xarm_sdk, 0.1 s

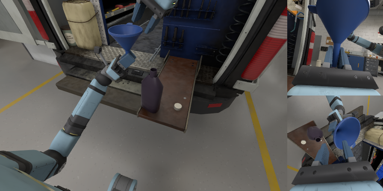R 525 186 421, 8 50 -86, 15 85 50, 40. L 541 249 291, 21 -74 64, -96 -28 -1, 17. Camera 143 31 517, 67 27 -69, 38 -93 0
right.set_servo_cartesian([525.3, 186.5, 420.9, 149.8, -0.1, 170.2])
right.set_gripper_position(365)
left.set_servo_cartesian([540.7, 248.7, 291.4, -0.7, -50.1, 106.9])
left.set_gripper_position(150)

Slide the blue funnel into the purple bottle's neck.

right.set_servo_cartesian([525.9, 187.8, 417.9, 149.8, -0.1, 170.2])
left.set_servo_cartesian([540.7, 248.8, 291.4, -0.8, -50.1, 107.0])
left.set_gripper_position(0)
